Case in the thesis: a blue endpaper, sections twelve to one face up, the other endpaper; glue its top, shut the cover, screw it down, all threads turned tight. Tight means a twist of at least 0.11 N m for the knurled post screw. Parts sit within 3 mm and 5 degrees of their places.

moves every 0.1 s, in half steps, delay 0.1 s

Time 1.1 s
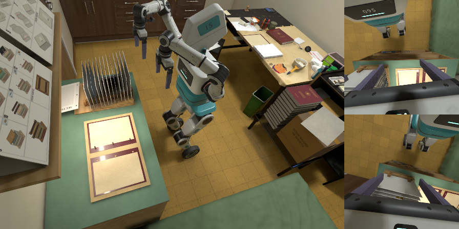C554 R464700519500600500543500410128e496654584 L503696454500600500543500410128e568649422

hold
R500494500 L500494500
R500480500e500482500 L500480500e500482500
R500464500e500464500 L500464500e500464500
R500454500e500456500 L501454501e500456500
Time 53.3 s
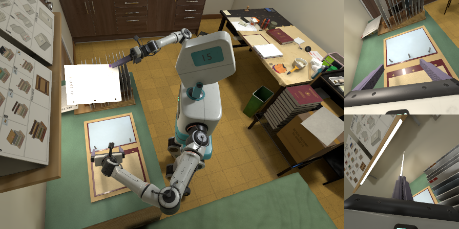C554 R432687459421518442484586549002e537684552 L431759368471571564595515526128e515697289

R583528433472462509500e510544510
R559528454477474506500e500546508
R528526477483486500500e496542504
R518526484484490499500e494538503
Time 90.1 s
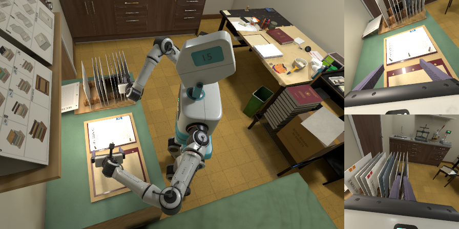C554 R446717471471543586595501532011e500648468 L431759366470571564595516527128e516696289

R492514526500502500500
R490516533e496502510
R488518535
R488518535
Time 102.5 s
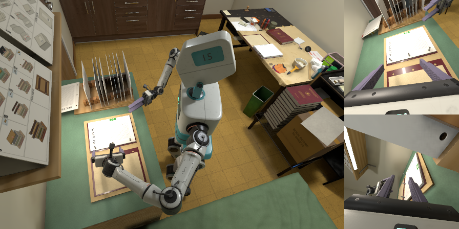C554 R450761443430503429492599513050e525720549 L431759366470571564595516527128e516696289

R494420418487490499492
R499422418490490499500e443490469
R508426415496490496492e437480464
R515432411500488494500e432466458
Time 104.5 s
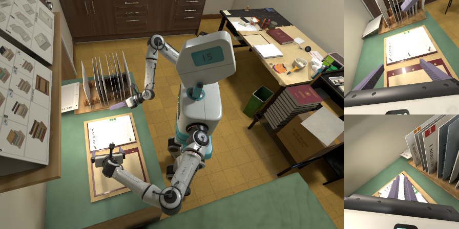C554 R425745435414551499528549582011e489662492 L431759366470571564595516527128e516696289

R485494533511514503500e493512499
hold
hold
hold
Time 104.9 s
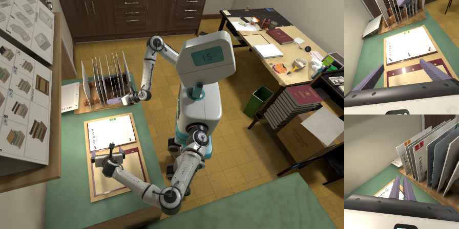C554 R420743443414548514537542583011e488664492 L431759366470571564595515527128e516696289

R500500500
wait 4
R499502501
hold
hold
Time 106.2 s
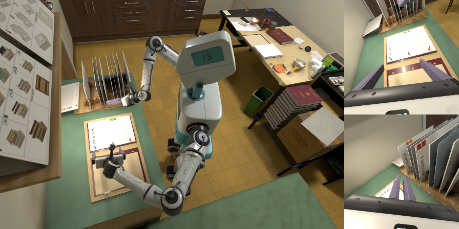C554 R420744440413548511534542584011e487664490 L432759363469571563594516529128e519696288

B500500558
L501500499 B500500556
B500500546
B500500530
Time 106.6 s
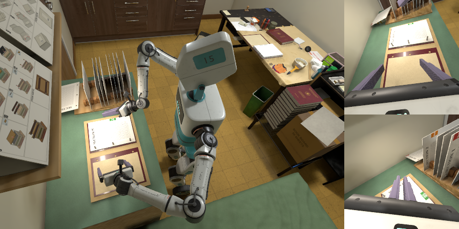C554 R418744415412548497520542589011e476664476 L443759342459571557588516544128e542697282

L499500504 B500500512
R499500504
L497500503
hold
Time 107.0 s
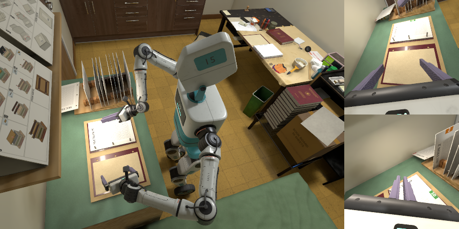C554 R419744408413548493516542590011e473664471 L448759336456571555586516549128e549697281

hold
hold
hold
R485488524508510497500
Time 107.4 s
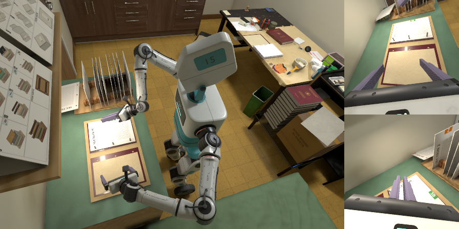C554 R418744408413548493515542589011e473664471 L447759336456571555586516549128e548696281

R469476551515522493500
R463464572520532488500
R464458585522540486500
R468454587521544481500
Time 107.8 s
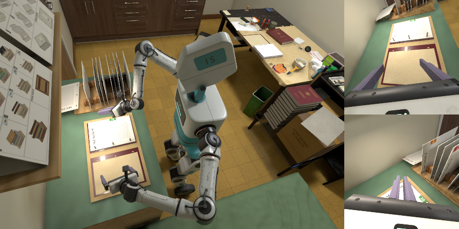C554 R412738420417553514534530589011e475661473 L447759336456571555586516549128e549696281

R474456584518546481500
R481460579517548483500e504496479
R487468574514548486500e500504469
R488474569515548490500
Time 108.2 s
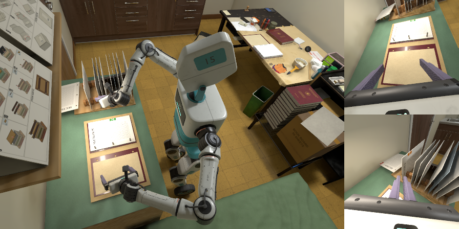C554 R407729438436560548566512574011e476659471 L447759336456571555586516549128e549696281

R491482567518548496500
R496486561521548501500
R501490554524544504500
R503492542524534507500
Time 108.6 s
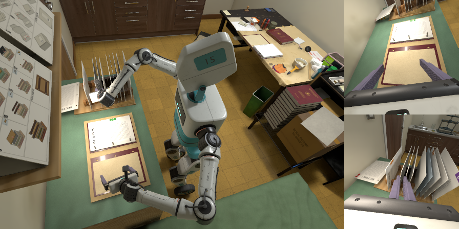C554 R406725452461553575589501546011e474664462 L447759336456571555586516549128e549696281

R504496527520524508500
R504496513510514507500
R501498504503504503500
hold
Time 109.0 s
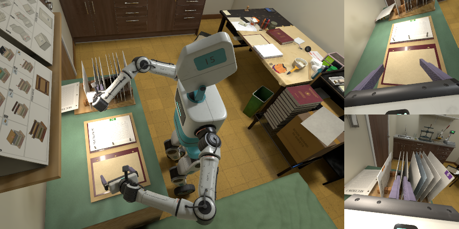C554 R407724457472543586595500531011e472672454 L447759336456571555586516549128e549696281

hold
R494504509
R492510517
R490514527e497496514
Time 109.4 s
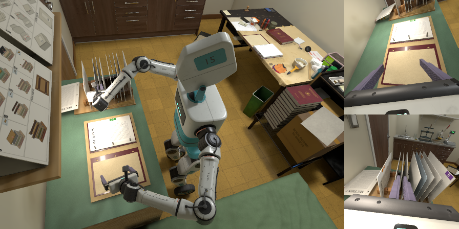C554 R406724459471542586595500531011e472672455 L447759336456571555586516549128e549696281

R488516533
R488516535
R488518533
R490514527
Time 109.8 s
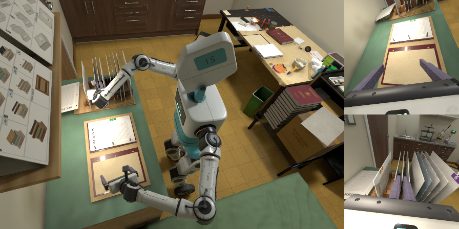C554 R404728466471542586595500532011e471672459 L447759336456571555586516549128e549696281

R495510520
R497506511
hold
hold
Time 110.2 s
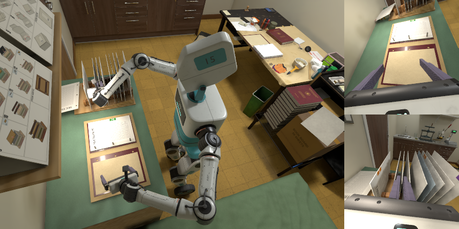C554 R403730470471542586595500532011e470672462 L447759336456571555586516549128e548696281

R500498500500500500496
hold
R500500500500500500496
hold
hold
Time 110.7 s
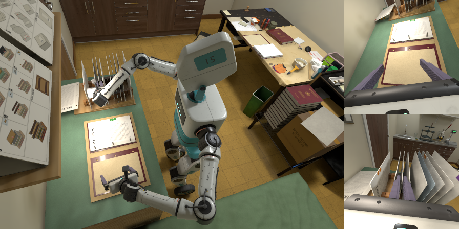C554 R403730470471542586595500532008e470672462 L447759336456571555586516549128e548696281

R500500500500500500497
hold
hold
hold
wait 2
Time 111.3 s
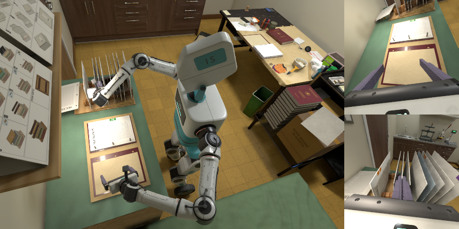C554 R403730470471542586595500532002e470672462 L447759336456571555586516549128e548696281

hold
R500480500504500501500
R500458500509500503500
R500438500511500506500
R500424500514500506500
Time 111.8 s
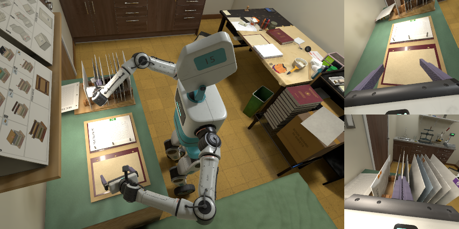C554 R403724470471539587595500532002e470671462 L447759336456571555586516549128e548696281

R499410501513498504500
R499400501509500503500
R501392501506500503500
R500388500506500503500e527462493
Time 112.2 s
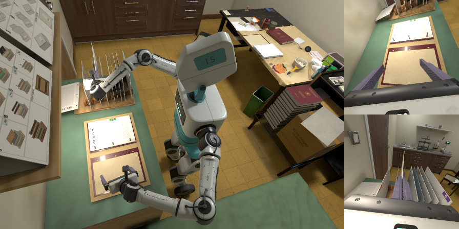C554 R403704470470532590595500532002e474665461 L447759336456571555586516549128e548696281

R500384500509500503500e528466486
R500384500511500506500e527472481
R499384501514500506500
R500386500516498507500
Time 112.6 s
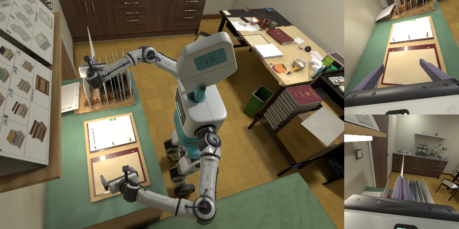C554 R403679470469526592595500532002e479657458 L447759336456571555586516549128e548696281

R504400496509494511500e518478501
R510420487497486514500
R517450480483478517500
R522476469470472519500
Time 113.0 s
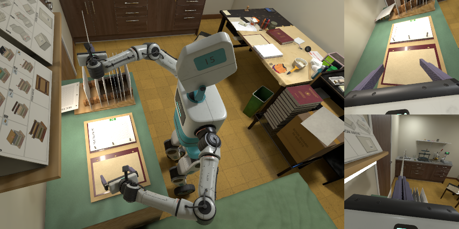C554 R404659468461522589592508539002e484652458 L447759336456571555586515549128e549697281

R524498462466468517500
R521514459465466516500
R517528455466466514500
R515536450466464512500e522488575
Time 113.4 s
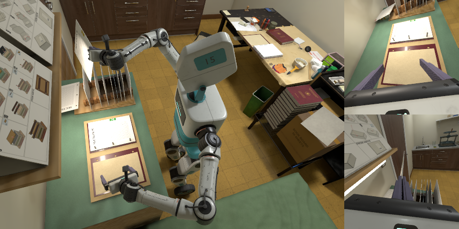C554 R409659459436536568577532556002e493641474 L447759336456571555586515549128e549697281

R512544448468464510500e515498573
R511550446466464509500e505510575
R507556442465462507500e496520572
R505558441465462507500e492528571
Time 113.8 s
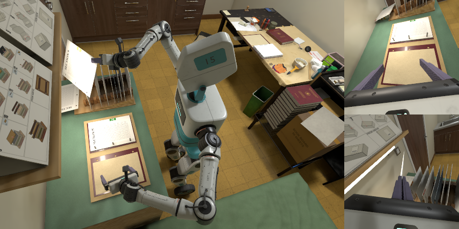C554 R411670447417543536556554564002e496641491 L447759336456571555586515549128e549697281

R508560441465464505500e488536567
R509558439465466505500e486542562
R511556440462466505500e486548562
R514554443462466505500e486554562
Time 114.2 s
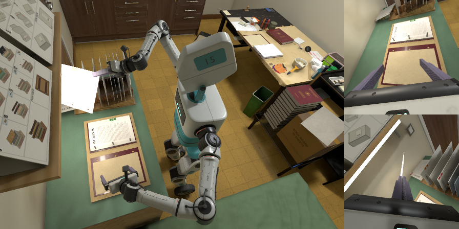C554 R413682434410544499535573559002e494649506 L447759336456571555586515549128e549697281

R518550448462466505500e485562561
R521546450459468505500e485568558
R522542455458470506500e488574555
R524540462460470506500
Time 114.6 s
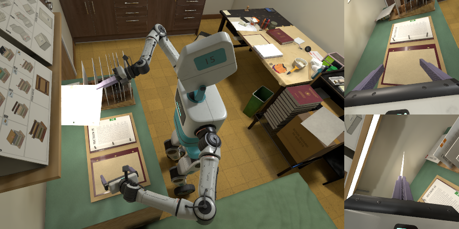C554 R417693422413534463518590539002e491662519 L447759336456571555586516549128e549696281

R524532473469474506500
R520522483476482507500
R513510490487492504500
R504502496496498501500
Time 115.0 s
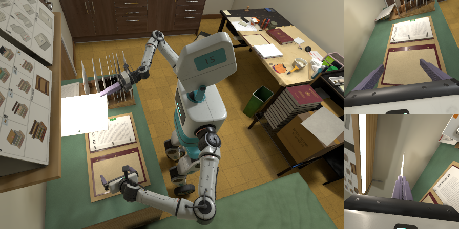C554 R421700417420520443509597521002e489678528 L447759336456571555586516549128e549696281

hold
hold
hold
R499498501499500501500
B500500495
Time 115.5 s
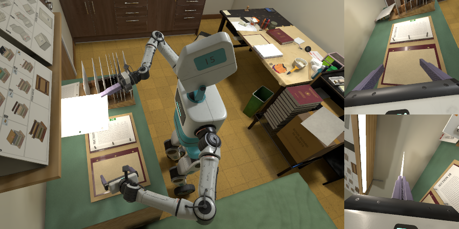C554 R421700417420519443509597521002e489679529 L447759336456571555586516549128e549696281

B500500482
L499500501 B500500464
R500500503 L499500504 B500500449
B500500442
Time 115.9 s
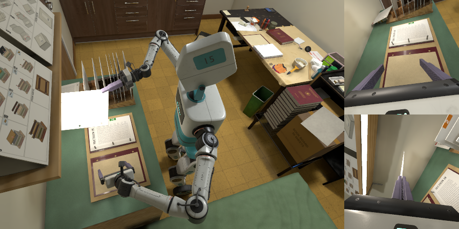C554 R422700427416519449510597520002e495679533 L441759345460571558589515542128e541697282

R500498503 B500500443
R501498501 B500500452
B500500466
R500498497499500501500 B500500485
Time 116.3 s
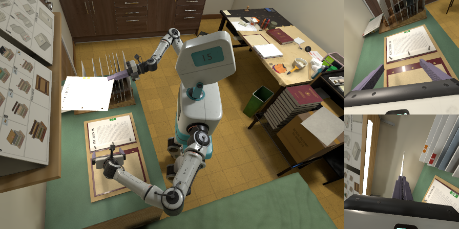C554 R425700451409519463513597518002e516680543 L431759366470571564595515527128e518696288

R499498496 L501500496
hold
hold
hold
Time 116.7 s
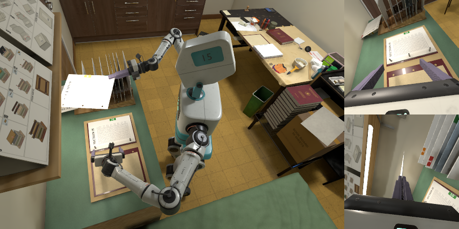C554 R425700452409519464513598518002e519680544 L431759367471571564595516526128e515696289

R504524493503496506500
R510552482504492510500
R514576474506488511500
R521590470503484511500
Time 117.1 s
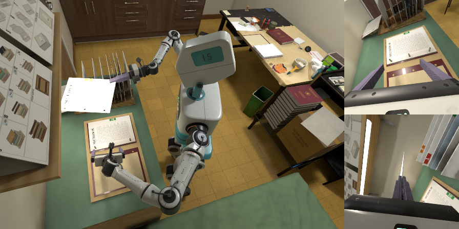C554 R427707449409515461508598520002e517684544 L431759367471571564595516526128e515697289

R525596469500482511500e484566502
R528594471499484510500e489570500
R528594474496484507500e494572500 Le500500500
R527596479493484504500
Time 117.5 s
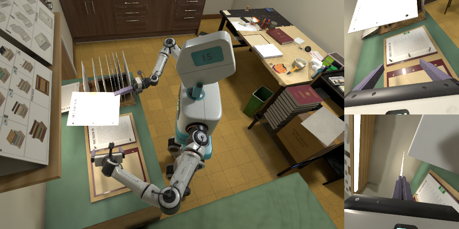C554 R432729443414509450498598520002e513699545 L431759367471571564595516526128e515697289

R527598484494484503500
R528598488493484501500
R527600493493482499500e511554497
R527598498494482497500e508540497
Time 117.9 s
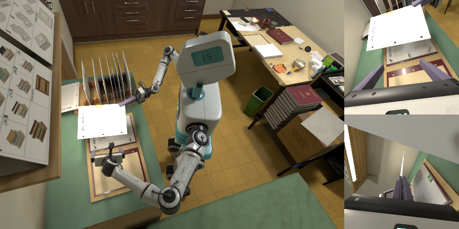C554 R438751439421504439495599514002e515715545 L431759367471571564595516526128e515696289

R524582501497486497500
R518560501499490496500
R508530500
hold
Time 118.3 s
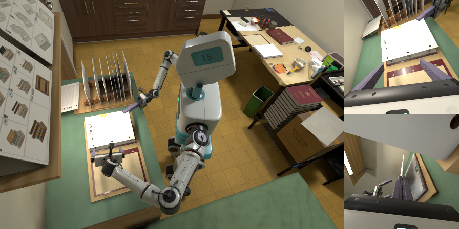C554 R442767440428505431496599512002e516722544 L431759367471571564595516526128e515697289

hold
hold
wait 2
R500496500
hold
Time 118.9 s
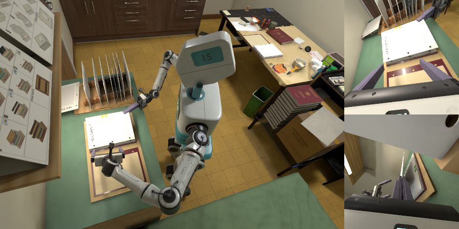C554 R442767440428506431496599512002e516723544 L431759367471571564595516526128e515697289

hold
hold
R499508501496498501500
R499516504
R500516503
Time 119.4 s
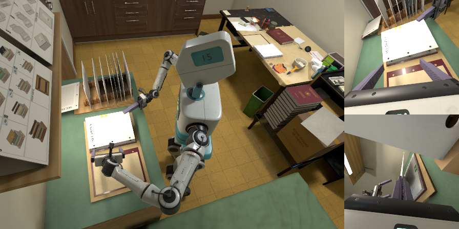C554 R442768440428505431496599511002e516723544 L431759367471571564595516526128e515697289

R501510501
hold
R499502501
hold
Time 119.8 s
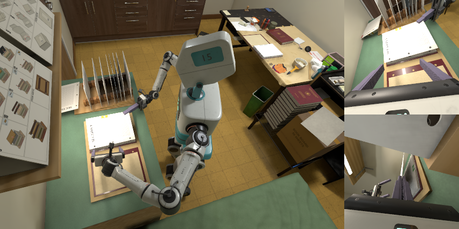C554 R442770440428504431496599510002e516724543 L431759367471571564595516526128e515697289

R499500499
hold
R501500499
R503500500
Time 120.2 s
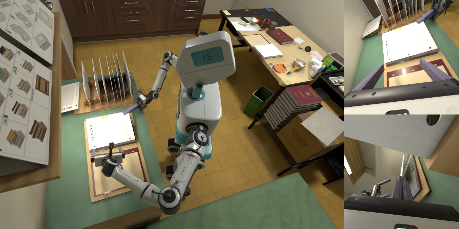C554 R442770440428504431496599511002e516724543 L431759367471571564595516526128e515697289

hold
R501502501
R500504500
hold
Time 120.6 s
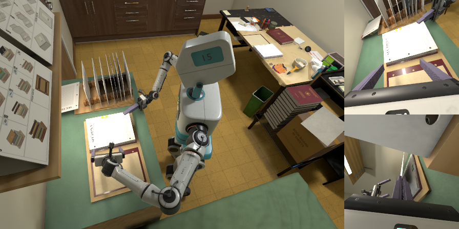C554 R442771440428504431496599511002e516724543 L431759367471571564595516526128e515697289

R500500500
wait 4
R500500500
hold
hold
hold
R501502499507500504500
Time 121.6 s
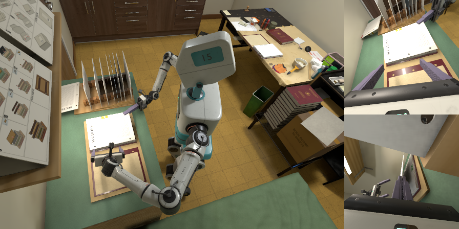C554 R442771440428504431496599510002e516725543 L431759367471571564595516526128e515697289

R503504497514500506540
R503502497510500504540
R501500499504500501540
R500500500500500500540
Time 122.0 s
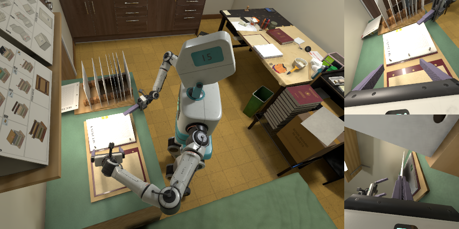C554 R443772440428508431494598518002e516724543 L431759367471571564595516526128e515697289

R500500500499498501531
hold
R500500500500500500500
hold
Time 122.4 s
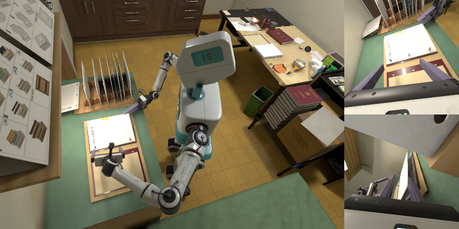C554 R443772440428507431493598518042e516724543 L431759367471571564595516526128e515697289

hold
hold
R511500514
R523500528
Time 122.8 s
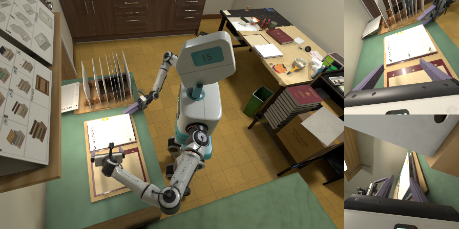C554 R443772440428508431493598518054e516724543 L431759367471571564595516526128e515697289

R529500534
R529498534
R533492535e534476522
R533480535501498496492
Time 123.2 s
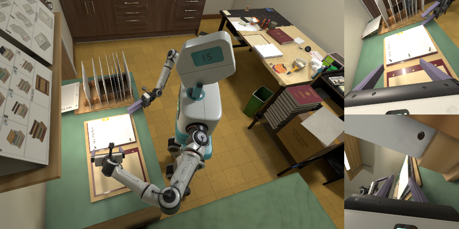C554 R449772447428508431494598518054e523722547 L431759367471571564595516526128e515697289

R528462517507488482500
R525444497512478467500
R527426487517476463492
R534416486519478463492
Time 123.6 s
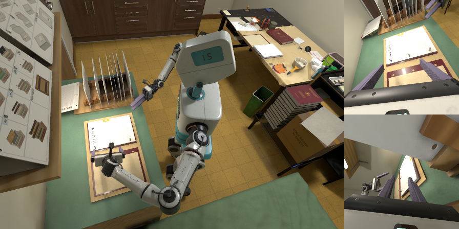C554 R455762450438524425508597524043e534711553 L431759367471571564595515526128e515696289

R535418490522482466492
R533424498525488471492
R523422508531494474492
R514416520537502474492e473450493
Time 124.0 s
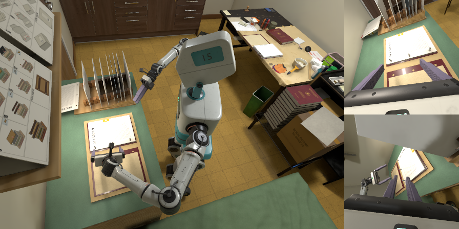C554 R462744449455550426527587542027e542703556 L431759367471571564595516526128e515696289

R503414525539512477492e450432482
R490410524541522478492e430422471
R483420511539526480492e415406450
R479436493537528480500e410394429
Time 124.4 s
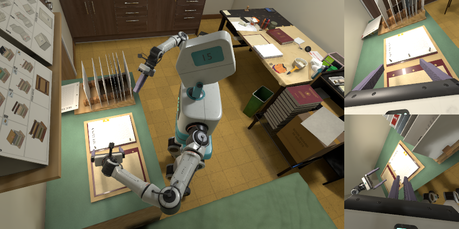C554 R462724454459576449546566560011e532689552 L431759367471571564595516526128e515696289

R476458479538528481500
R477484472539526483500
R477508472541526484500
R477522478541524487500
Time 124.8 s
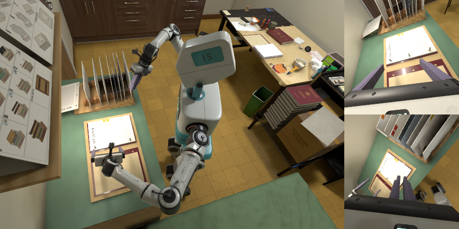C554 R457717450464592482567539564011e513667534 L431759367471571564595516526128e515696289

R476532490542522491500
R475536500544522495500
R473536510545522500500
R470530519545520502500
